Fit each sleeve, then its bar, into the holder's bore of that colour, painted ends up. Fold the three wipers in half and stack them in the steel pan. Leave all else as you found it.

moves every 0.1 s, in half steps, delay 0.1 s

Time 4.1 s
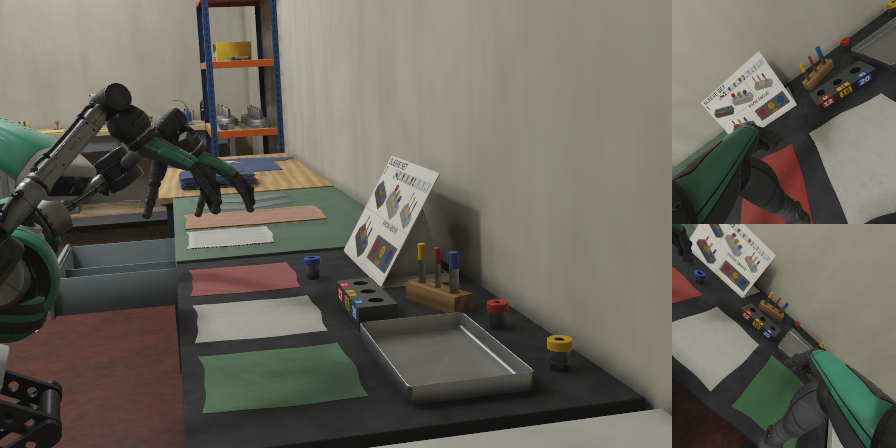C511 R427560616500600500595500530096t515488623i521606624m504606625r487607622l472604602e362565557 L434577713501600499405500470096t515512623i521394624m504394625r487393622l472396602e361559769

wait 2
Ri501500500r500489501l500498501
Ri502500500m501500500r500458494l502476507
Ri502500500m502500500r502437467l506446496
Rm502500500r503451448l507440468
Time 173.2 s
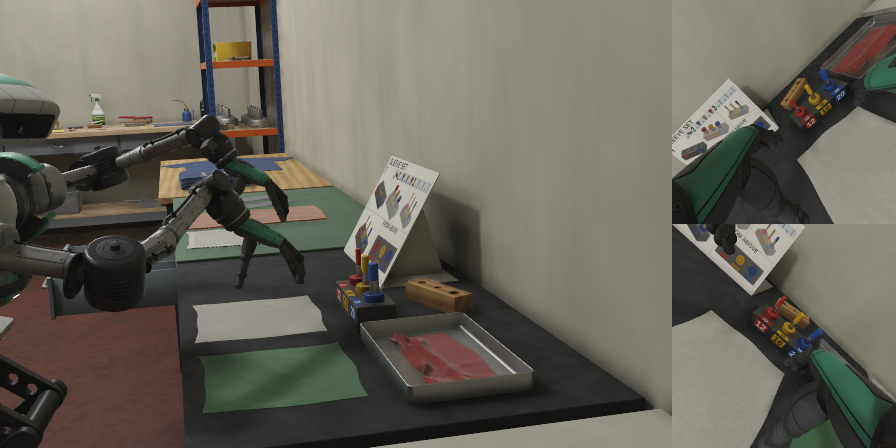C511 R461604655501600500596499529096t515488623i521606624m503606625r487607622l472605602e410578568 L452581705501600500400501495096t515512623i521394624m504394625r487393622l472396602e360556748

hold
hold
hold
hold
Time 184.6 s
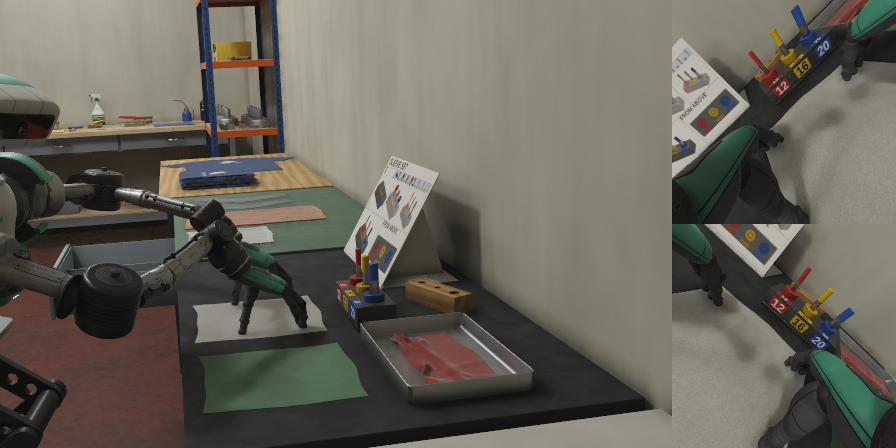C511 R461628656503600501596497529096t515488623i521606624m504607625r487607622l472605602e406588568 L453628705503600500400503495096t515512622i521394624m504393625r487393622l472396602e356569750

hold
Lm501502500
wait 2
Lm500503501
hold
Rt501509502i500492501m500497500r500497500l500498501 Lt501488504i500503501m500505501r500503500l500502501
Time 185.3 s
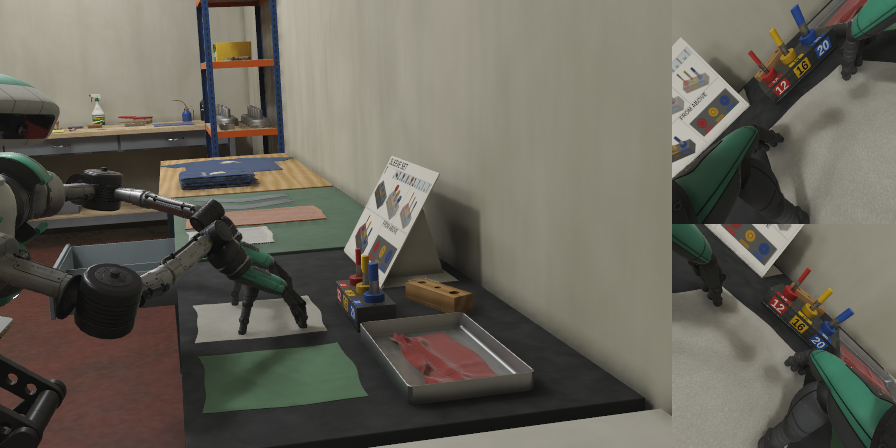C511 R462628656503600501596497529096t515487623i521606624m504606625r487607622l472605602e406588568 L453628705503600500400503495096t515511622i521394624m504393625r487393622l472396602e356569750

Rt500511502i500490502m500495500r500495500l500497502 Lt500488502i500505501m500506500r500505500l500503502
Ri500492501 Lt500489502r500505500
Rt500507501i500494500m500494500r500496500 Lt501497501i500506500m500505500r500505500
Rt501505501i500495500m500494500r500496500l500497502 Li500505500m500506500r500505500
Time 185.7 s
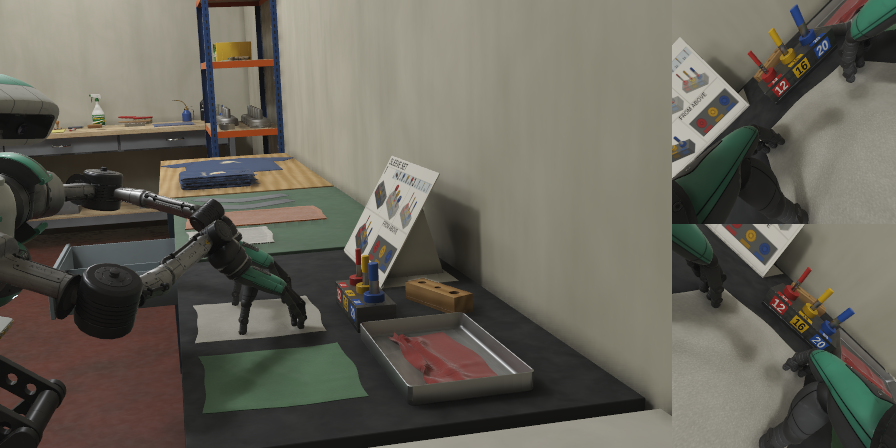C511 R461628656503600501596497529096t514490623i521597625m504606625r488602622l472602604e406588568 L452628705502600500400502495096t514510623i521399625m504396625r487399622l472398604e356569750

Ri500495500m500494500r500496500l500496502 Li500505500m500506500r500505500l500502501
Ri500494500m500493500r500496500 Li500505500m500506500r500505500
Ri500494500m500493501r500496500l500498501 Li500505500m500506501r500505500
Ri500493500m500493501r500495500 Lt501497501i500505500m500506501r500505500
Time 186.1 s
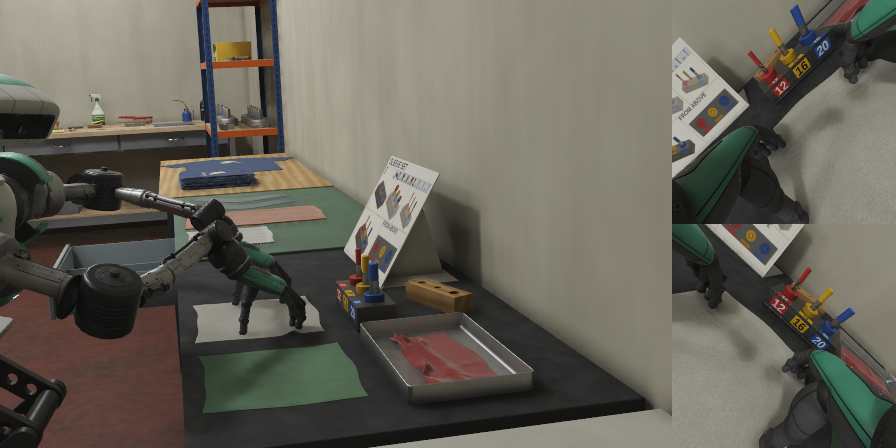C511 R461628656503600501596497529092t514490623i521592625m504601624r488597622l472598606e406588568 L453628705502600500400502495091t514510623i521407625m504402625r488405622l472400605e356569750

Ri500493501m500493501r500495500l500498501 Li500505500m500506501r500505500
Ri500493501r500495500l500497501 Li500505500r500505500
Ri500494500r500495500l500497501 Lt501497501i500505500m500505500r500505500l500497499
Ri500495500m500494501r500495500l500498501 Li500505500r500505500
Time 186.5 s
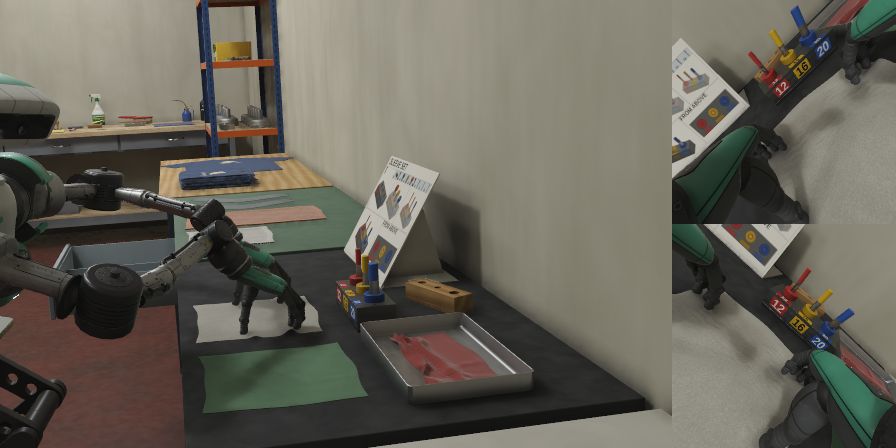C511 R462628656503600501596496529088t515490623i521588626m504598625r488590622l472595607e406588568 L453628705503600500400503495088t514511623i521413625m504403625r488412622l472400605e356569750

Rm500495500r500495500l500495502 Lt501500500i500505500m500505500r500505500
Ri500495500r500495500l500489502 Li500505500m500505500r500505500
Rr500495500l500492501 Li500505500m500505500r500505500
Rm500494500r500495500l500495500 Li500505500m500505500r500505500
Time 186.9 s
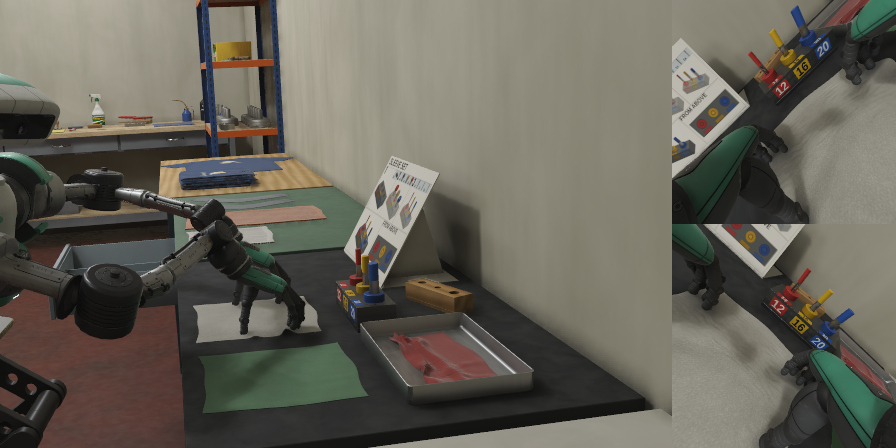C511 R462628656503600501596496529086t515490623i521586625m504596625r488584622l472586609e406588568 L453628705503600500400503495085t514512623i521417625m504406625r488418622l472399604e356569750

Ri500495500r500495500l500495500 Li500505500m500505500r500505500
Rm500494500r500495500l500495500 Li500505500m500505500r500505500
Ri500495500r500495500l500495500 Li500505500m500505500r500505500
Ri500494500m500494500r500495500l500495500 Lm500505500r500505500
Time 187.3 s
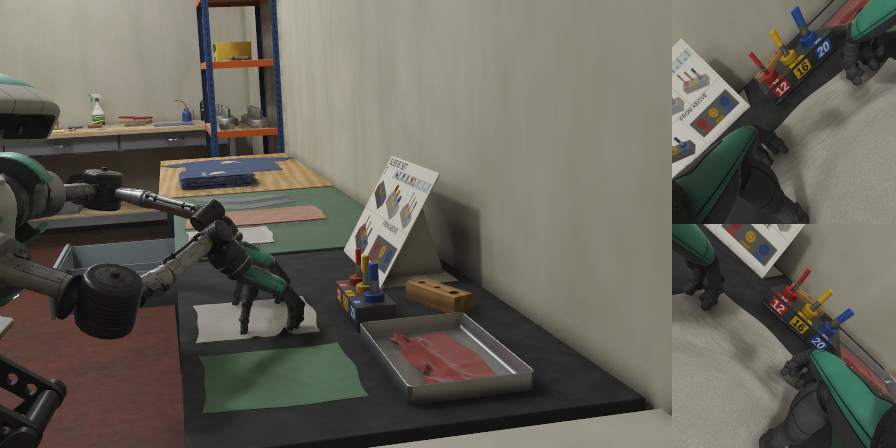C511 R462628656503600501596497529085t515490623i521586625m504594625r488577622l472580609e406588568 L453628705503600500400503495082t514512623i521419625m504410625r488424622l472399604e356569750

Rr500495500l500495500 Li500505500m500505500r500505500
Ri500499500r500495500l500495500 Li499500500m500505500r500505500
Rm500495500r500495500l500495500 Lm500505500r500505500
Rr500495500l500495500 Lm500505500r500505500
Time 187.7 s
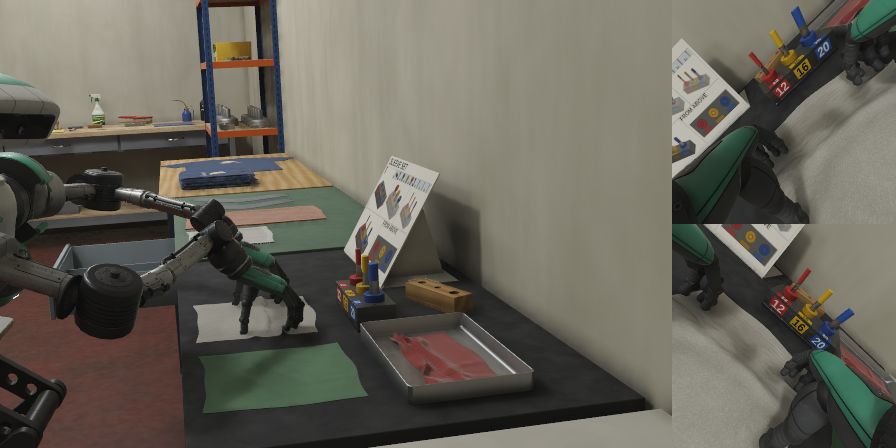C511 R462628656503600501596496529083t514490623i521585625m504592625r488571622l472573609e406588568 L453628705503600500400503495080t514512623i521419626m504414625r488431622l472399604e356569750

Rr500495500l500495500 Lm500505500r500505500
Rr500495500l500495500 Lm500505500r500505500
Rr500495500l500495500 Lr500505500
Rm500495500r500494500l500495500 Lm500505500r500505500
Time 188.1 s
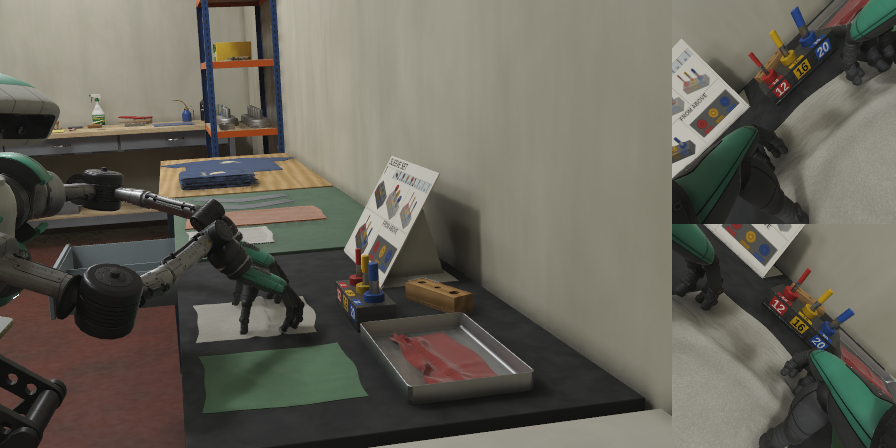C511 R461628656503600501596497529083t515490623i521585625m504592625r488564622l472566609e406588568 L453628705503600500400503495079t514512623i521419625m504417625r488438622l472399604e356569750

Rt500506501m500499500r499504501l500506501 Lr500505500
Rt501522503i500491500m500495500r500520500l501520500 Lt501496501m499500500r500502500l500501500
Rt502539502i499482499m500491500 Lt501480504i500508499m500504499r500482500
Rt503550498i499476497m500487500 Lt502463504i500516498m500509499l500502501
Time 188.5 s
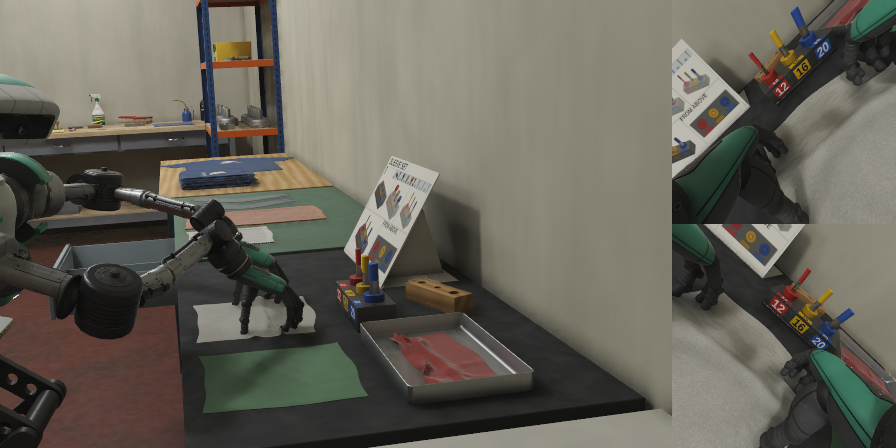C511 R461627656503600501596497529078t514493624i521583625m504590625r487575623l472578610e406588568 L453628705503600500400503495079t514511623i521419625m504416625r488441622l472401605e356569750

Rt503548495i499481496m500489499r500501499l500500499 Lt503450500i500522496m500513498r500486500l500504502
Rt504542492i500488497m500491499r500495499l500495500 Lt503452497i500516496m500510498r500498500
Rt504536485i500481495m500480497r500490500l500491500 Lt504460493i500510497m500508498r500503500
Rt503522489i500483496m500482497r500487500l500487500 Lt504467492i500505499m500506499r500505500l500502501
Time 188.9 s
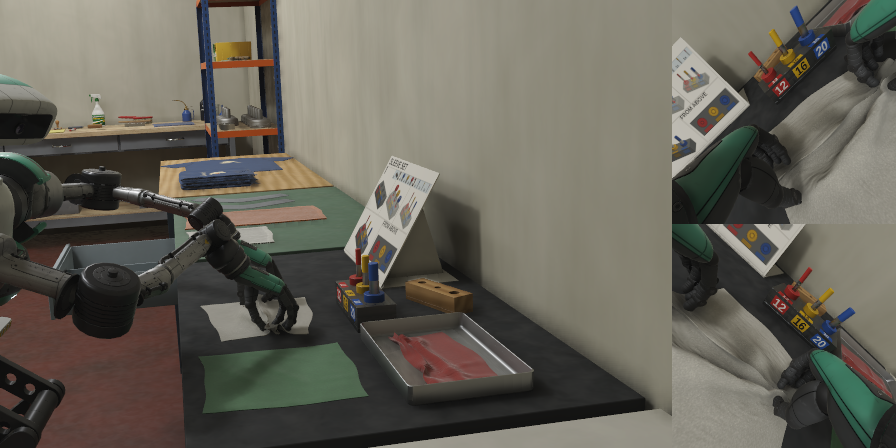C511 R461628656502600501596497529011t517540620i520558621m505575624r488578621l473580609e406588568 L451627705502600500400502495034t513485627i521442621m504430623r488425622l472406607e356569750

Ri500483495m500484497r500484500l500484500 Lt505461484i500514497m500517498r500508500l500502501
Rt503518491i499483494m500487498r500485500l500485500 Lt503473487i499517496m500517498r500512500l500502501
Rt503520490i498482494m500489498r500489500l500489500 Lt502485492i499517495m501515498r500515500l500502501
Rt503522489i498481493m500489498r500492500l500493500 Lt502488494i499517494m501513497r500516500l500502501
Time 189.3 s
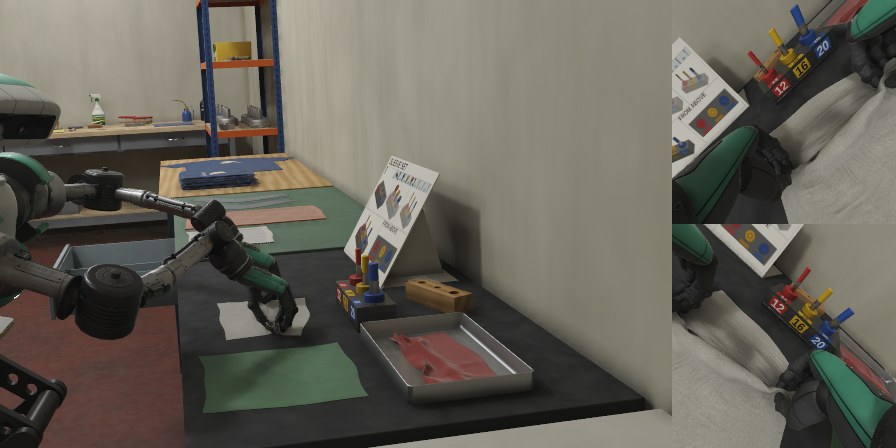C511 R462628656503600501596497529003t516540620i520554623m504561623r488560622l472561609e406588568 L453628705503600500400503495000t516454617i520449622m504443623r488436622l472408608e356569750

Rt504524488i501480492m500490498r500494500l500495500 Lt503488495i499518494m501511498r500513499l500502501
R499510498t504526487i500479491m500491498r500494500l500495500 Lt503486493i498520492m500510497r500509499l501502501
Rt503528486i498478491m500491497r500494499l500495500 Lt504484492i498521491m500510497
Rt504529485i499477490m501490497l500496500 Lt504481491i497522490m501510497l500501500
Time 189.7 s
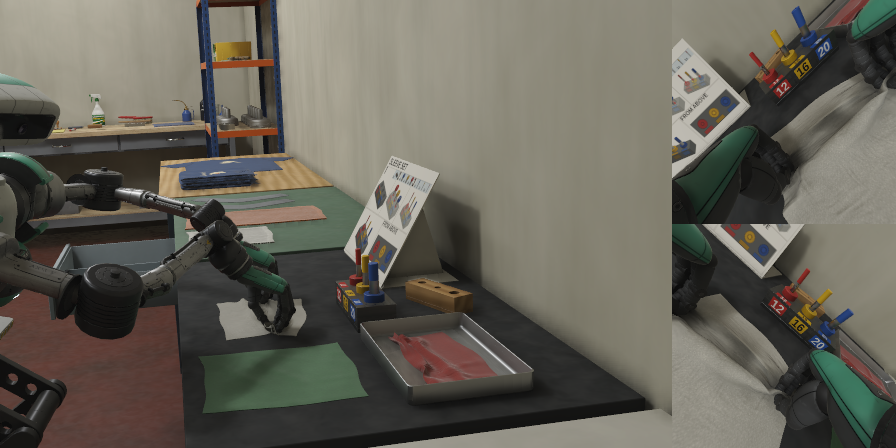C511 R462627656504600501596496529001t516538621i521552625m504556624r487553623l472554609e406588568 L453628705504600500400504495000t514456618i521452624m504451623r488452622l472411609e356569750

Rt504531484i498477489m501490496r500495499l500497500 Lt505480490i498522489m502510496r500501500l500501500
Rt504532484i497476489m501490496l500497500 Lt505478489m501511496l500502500
Rm500490496 Lt505475488m500511495
Rt504533483i497475488m500489496 Lm502508496l500502500
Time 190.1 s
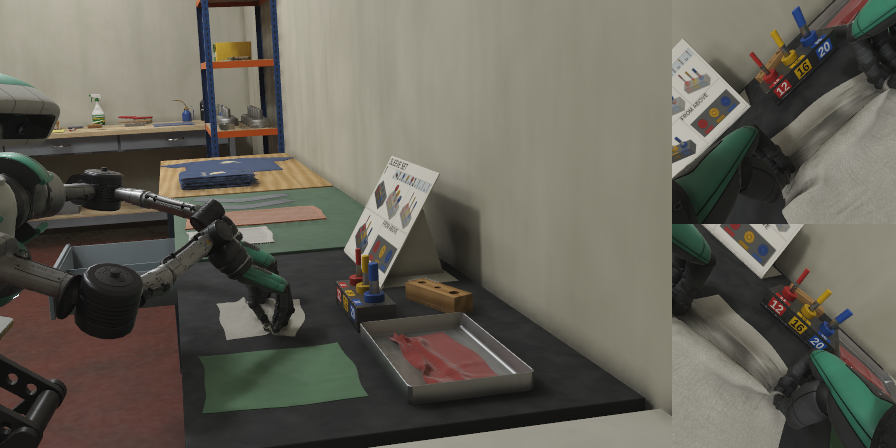C511 R462627656504600501596496529000t516538622i521551626m505553624r487549622l472549610e406588568 L453628705504600500400504495000t513456619i521453624m503456623r488453621l473413609e356569750

Rt504535482i497475487m500489495 Lt506475487l500502500
Rm501489495
Rt504536481 Ll500502500
Ri497475487m502489495
R502502501500500500500 L502502501500500500500t506475486
Ll500501500
Rt504536481 Ll500501500
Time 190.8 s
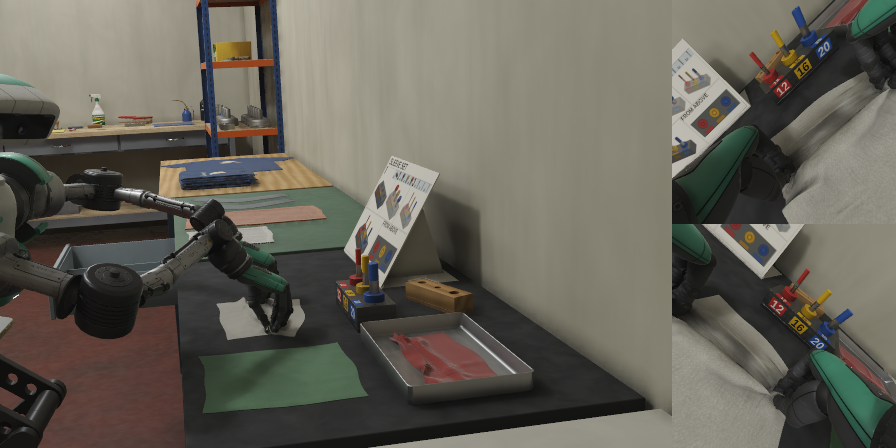C511 R462627656504600501596496529000t516537623i521550626m504552625r487548622l472549610e406588568 L453628705504600500400504495000t514456620i521453625m504456624r488453621l473417609e356569750

Ll500501500
Ll500501500
Rm501489494 Ll500501500
Ll500501500
Ll500501500
Ll500501500
R500508500 L500504500l500501500
Ll500501500
R500502500 L500498500l500501500
R500496500 L502492501m501509495l500501500
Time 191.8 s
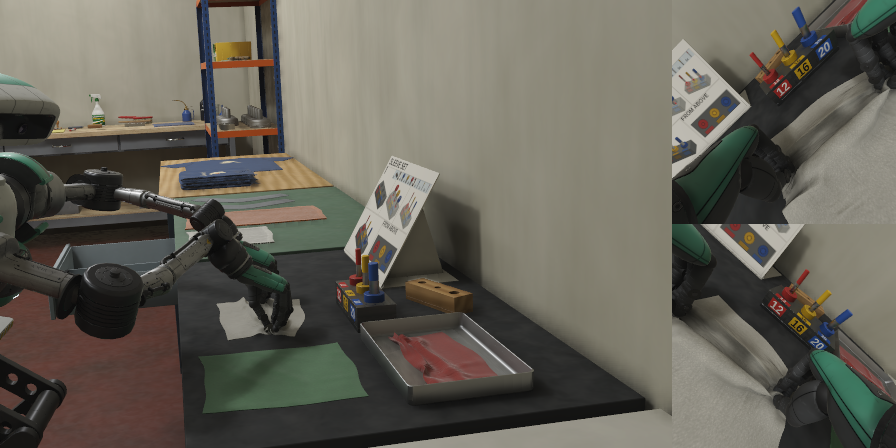C511 R462627656504600501596496529000t516538623i521551626m505552625r487547622l472549610e406588568 L453627705504600500400504495000t514456620i521453625m504456624r488453621l472420609e356569750

R500488500 L502484501l500501500
R500476500 L500474500l500501500
R500464500 L498464499l500502500
R500456500 L500456500
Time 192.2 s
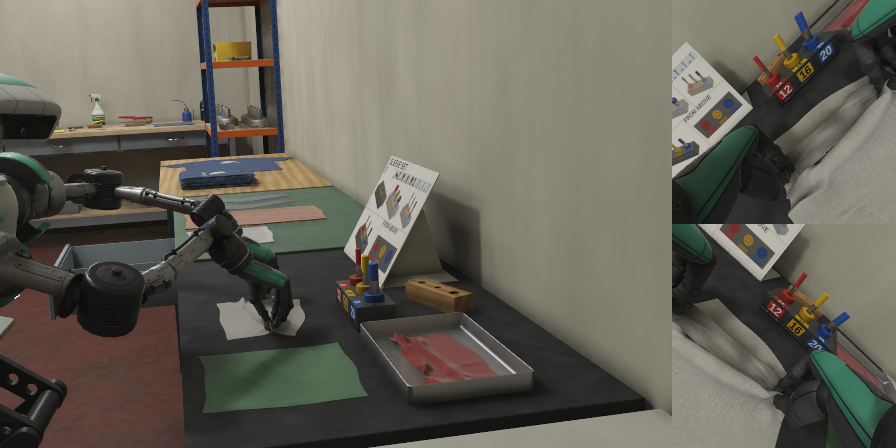C511 R462624656504600501596496529000t516538623i521551626m505552625r487547622l472549610e406587568 L453624705504600500400504495000t514456620i521453625m504456624r488453621l472421609e356568750

R500454500 L500454500
R500458500 L500458500l500502500
R500468500 L500468500i498518490m501504495r500496500
R500480500 L500480500t505477487i498517491m501504496
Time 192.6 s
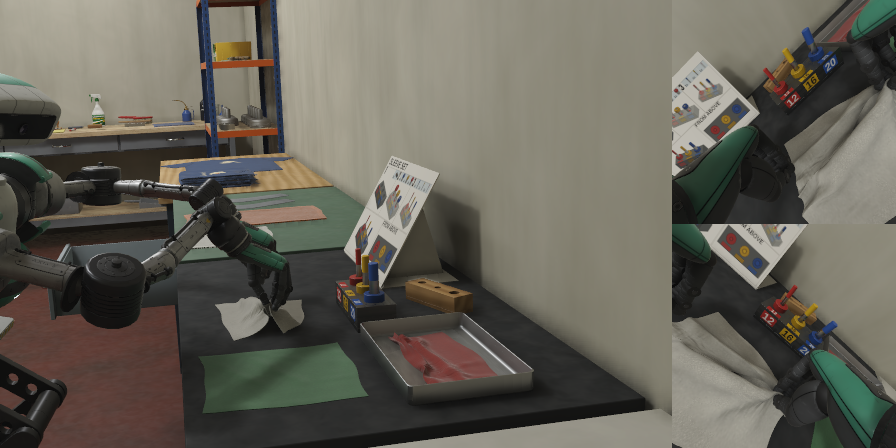C511 R462615656504600501596496529000t516538623i521551626m505552625r487547622l472549610e408583569 L453615705504600500400504495000t514456620i521452625m504455624r488452621l472424609e355566750

R500492500 Lt503484492i499513493m500502497l500501500
Lt502493496i500509496m499501499
Lt501502499i502505498m499499500
Lt501510502i503501500m500496502
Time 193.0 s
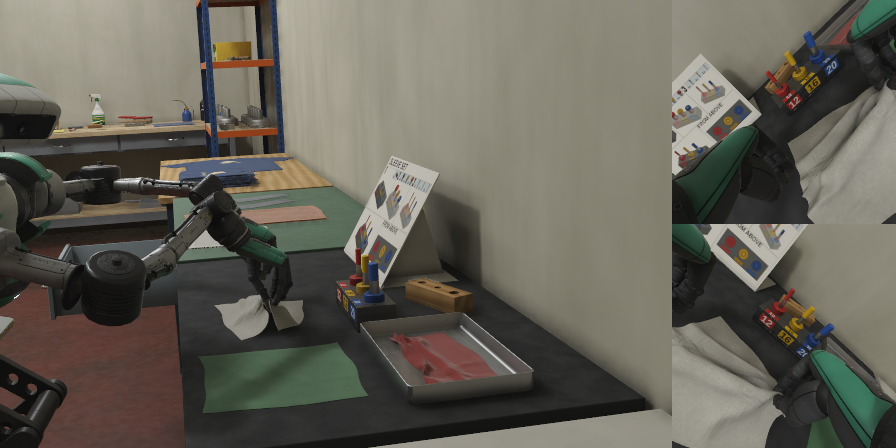C511 R462614656503600501596496529000t516538623i521551626m505552625r487547622l472549610e408583569 L453614705504600500400504495000t514455619i521450625m504453623r488449621l472425609e355566750

Lt500511503i501499501m499496502
R499502498 L501502498t500512503i501495502m499493502r499496501
R499504498 L499504496t500513502i501482503m500486501r499488501l500499500
R499508496 L500508494t500515502i500478501m500478501r500484500
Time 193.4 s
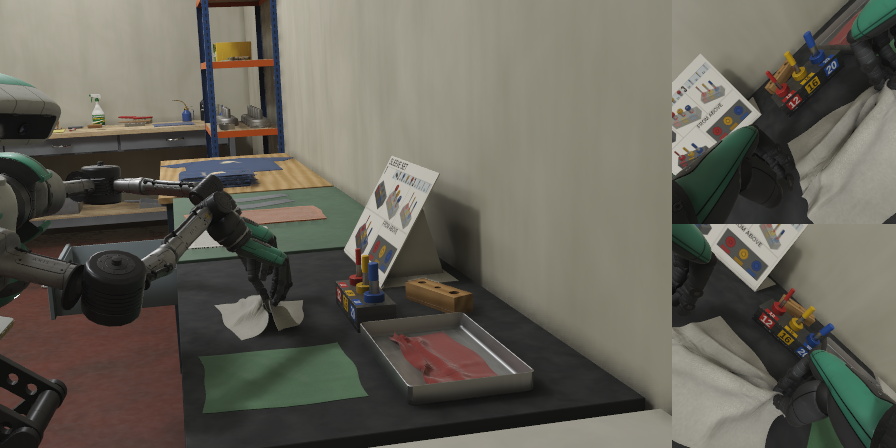C511 R462614656504600501596496529000t516538623i521551626m505552625r487547622l472549610e408583569 L453614705504600500400504495011t514470622i523444627m503444626r487444622l472425609e356566750

R501510496 L498510493t500512501i499480499m501485499r501481500l500498500
R502512494 L498510493t500507501i498489498m501489500r501488499
R500512494 L498510493i499495498r500493499
R500512494 L498512491m500497500
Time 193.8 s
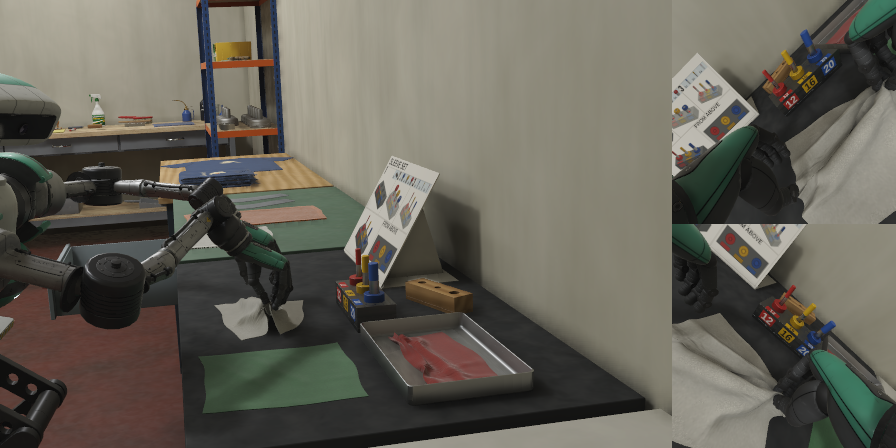C511 R462616655504600501596496529000t516538623i521551626m505552625r487547622l472549610e407584568 L453616704504600500400504495040t514481624i522425627m504427626r488427622l472423609e356566750

R500512494 L498512491
R501512496 L498510493t501499500i499501499
R499512496e500498494 L500510494i499501500
R499512496 L500510492
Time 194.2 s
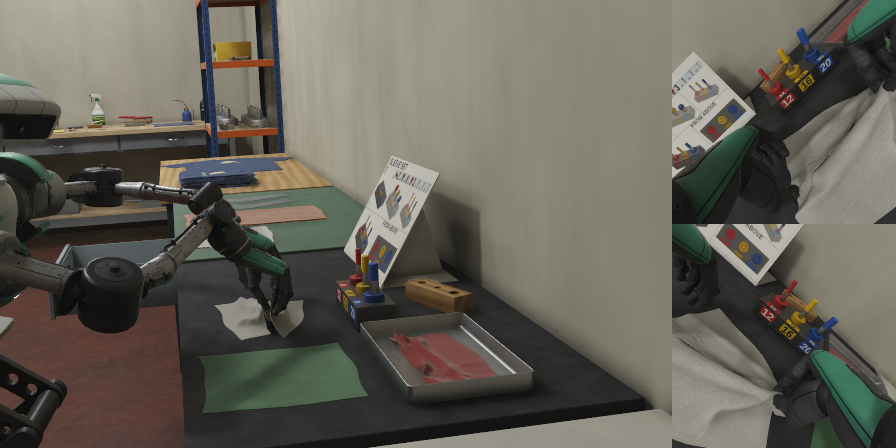C511 R463618654503600501596496529000t516538623i521551626m505552625r487547622l472549610e407585567 L453618702504600500400504495041t515481624i521426625m504426625r487425621l472423609e357567750

R502510494 L498510491
R501510496 L498510493
R501508496 L499508496
R499506498
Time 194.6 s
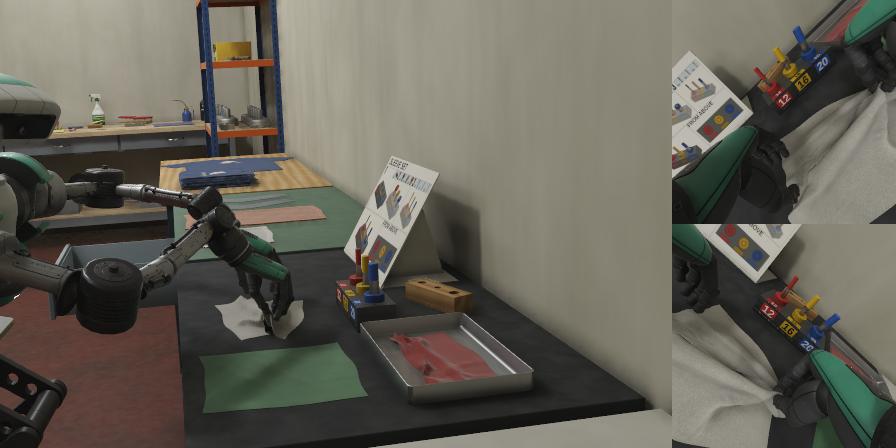C511 R463621653503600501596496529000t516538623i521551626m505552625r487547622l472549610e407585566 L453620701504600500400504495040t515481624i521426626m504426625r487425621l472423609e357568749

hold
L498500499
hold
hold
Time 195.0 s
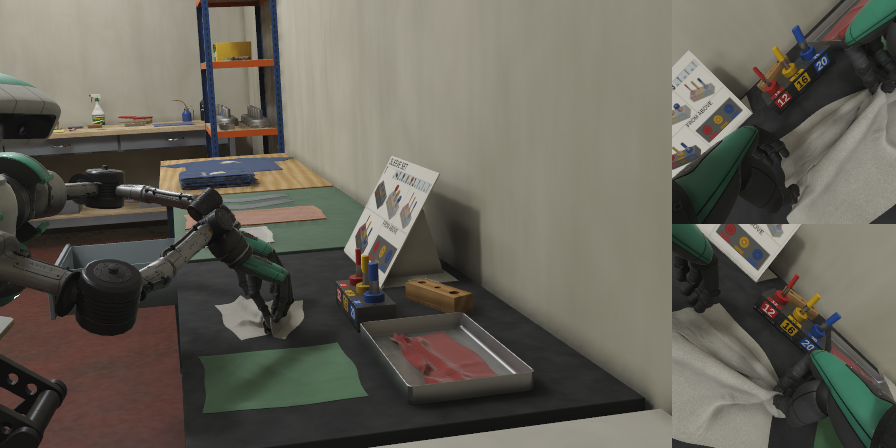C511 R463621653504600501596496529000t516538623i521551626m505552625r487547622l472549610e406586565 L453621700504600500400504495040t515481624i521426626m504426625r487425621l472423609e357568749

L500510500
L500522500
L498534499
L500538500e502504499
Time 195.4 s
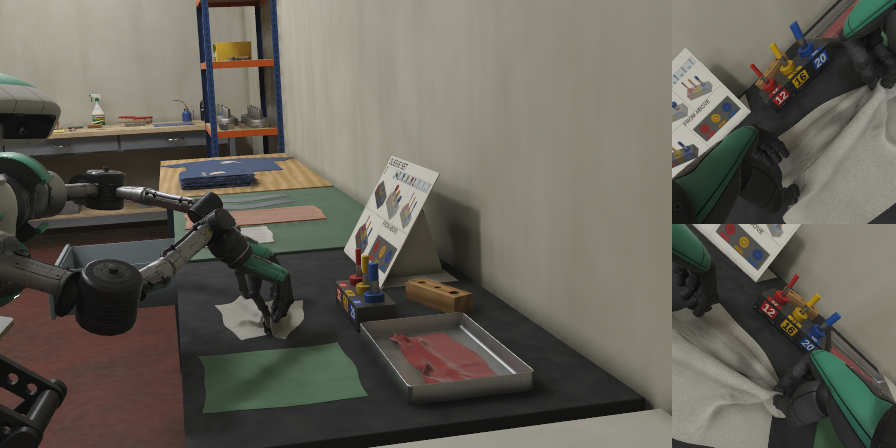C511 R463621653504600501596496529000t516538623i521551626m505552625r487547622l472549610e406586565 L453624700504600500400504495040t515481624i521426626m504426625r487425621l472423609e358569749

L500534500
L500522500
hold
Lt501499501
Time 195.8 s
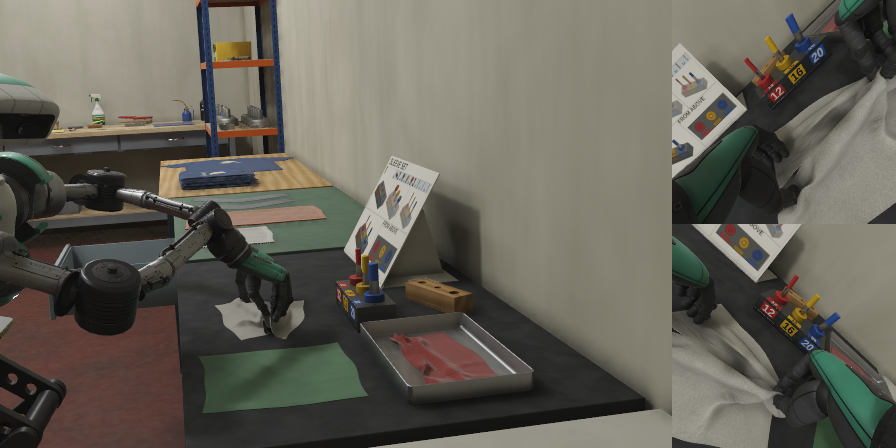C511 R462621653504600501596496529000t516538623i521551626m505552625r487547622l472549610e406586565 L453627700504600500400504495040t514481624i521426626m504425625r487425621l472423609e358569749

hold
L499518502t502499501m501500500
hold
L499516502
L499514502
Lt501495501i500506500m500505500r500504500l501504500
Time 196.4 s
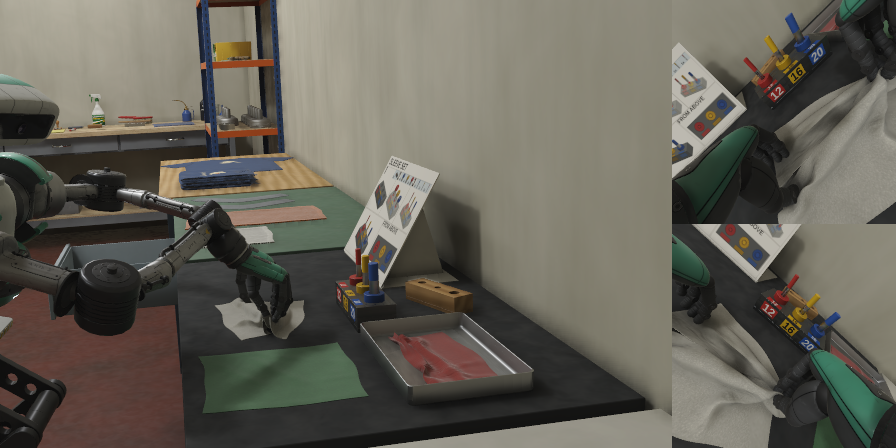C511 R462621653504600501596496529000t516538623i521551626m505552625r487547622l472549610e406586565 L453627700503600500400503495040t514481624i521426626m504425625r487425621l472423609e358569749

Lt501495500
Li500506500m500505500r500504500l500504500
L499514502t501499500i500506500m500505500r500504500l500504500
Li500506500m500505500r500504500l500504500
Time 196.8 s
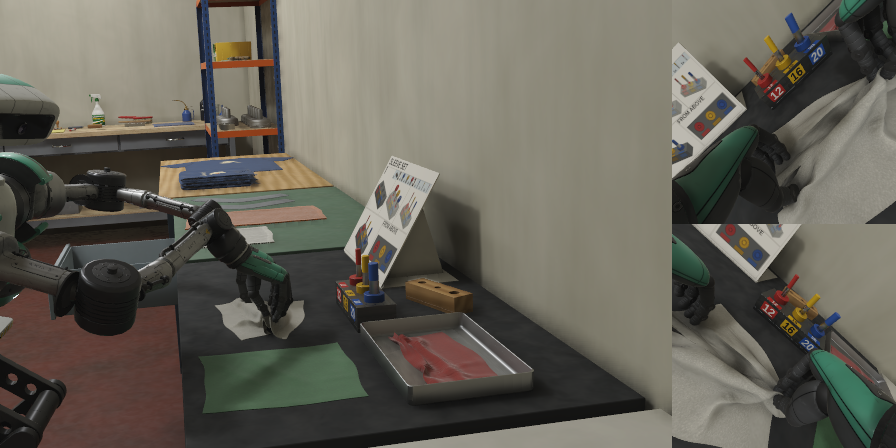C511 R462621653504600501596496529000t516538623i521551626m505552625r487547622l472549610e406586565 L453627700503600500400503495034t514480625i521432626m504430625r487429621l473427609e358569749

Li500506500m500505500r500504500l500505500
Li500506500m500506500r500504500l500505500
R502500501 Li500506500m500506500r500504500l500505500
Li500507500m500506500r500504500l500506500
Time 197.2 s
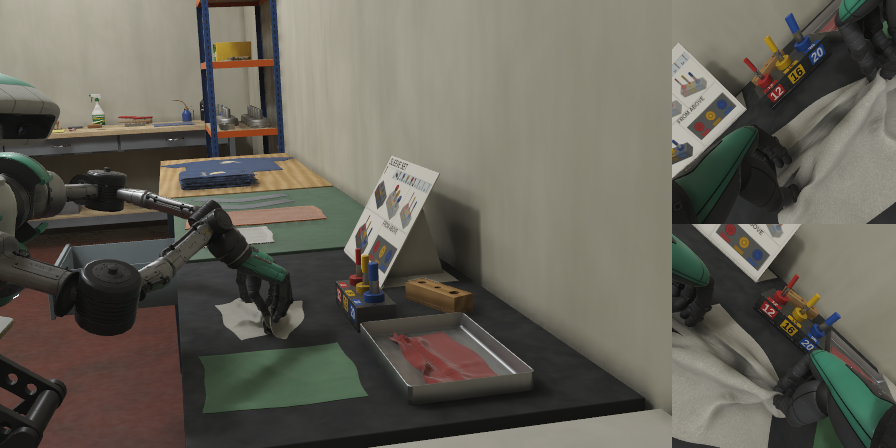C511 R462621653504600501596496529000t516538623i521551626m505552625r487547622l472549610e407586565 L453627700503600500400503495028t514481625i521439626m504436626r487434621l472433609e358569749

Li500507500m500506500r500504500l500506500
Li500508499m500506499r500504500l500506500
Li500509498m500507499r500504500l500506500
Lt502488498i500506498m500504498r500507500l500508500
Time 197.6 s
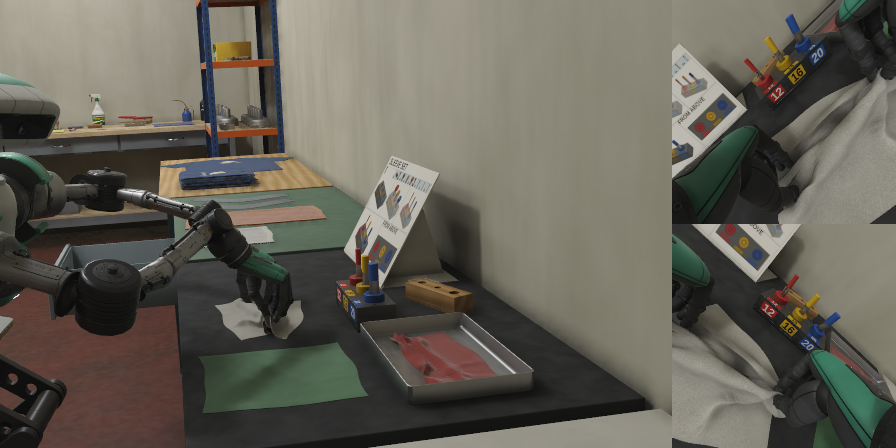C511 R463621653504600501596496529000t516538623i521551626m505552625r487547622l472549610e407586565 L453627700504600500400504495023t514482625i521447626m504441626r487440621l472440610e358569749

Lt503472493i499512495m500505497r500511500l500508500
Lt505459485i498517491m500508495r500510500l501506500
Lt506458483i498516491m500509496
Lt505465484i498517491m500508497l501502499
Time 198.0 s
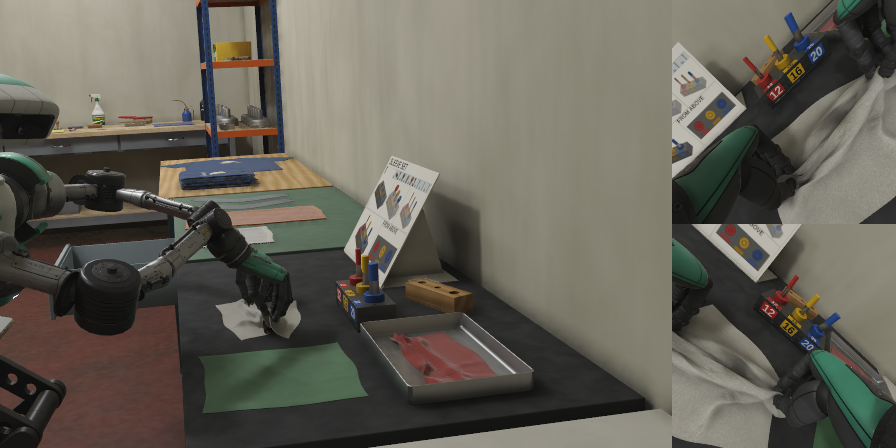C511 R462621653504600501596496529000t516538623i521551626m505552625r487547622l472549610e406586565 L452628700503600500400503495002t514470623i521456623m504449623r487450622l472449610e358569749

Lt505465484
Lt506464484i497518490m501508498
Lt506462482m501509497
Lm501510496
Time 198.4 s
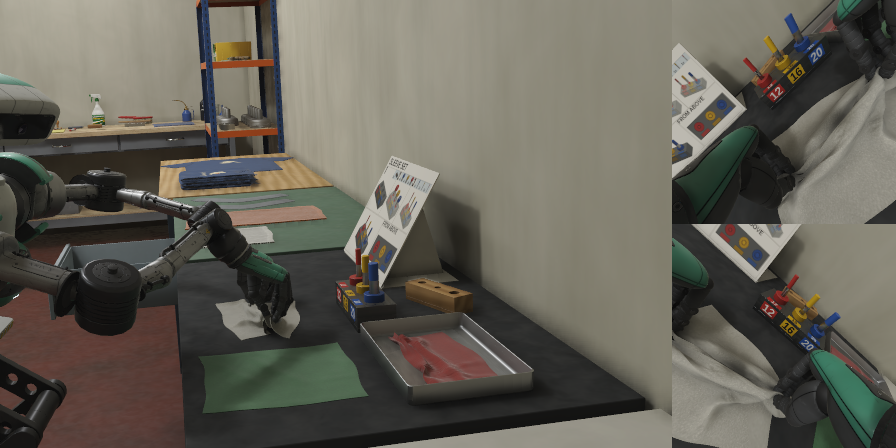C511 R462621653504600501596496529000t516538623i521551626m505552625r487547622l472549610e407586565 L453628700504600500400504495000t514469623i521455624m504452623r487453621l473451609e358570749

Lt506461482
hold
Lm503510496
L501510504t506461481
L501506504
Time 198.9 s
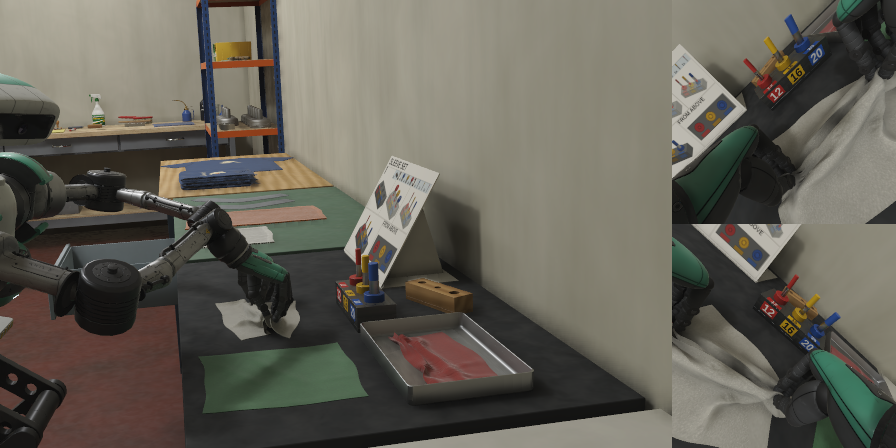C511 R462621653504600501596496529000t516538623i521551626m505552625r487547622l472549610e407586565 L453628700504600500400504495000t514468624i521454624m502453624r487453621l473451609e358570749

L499500504t506460480m503510495
L499496504
L499490504m503511495
L499482504
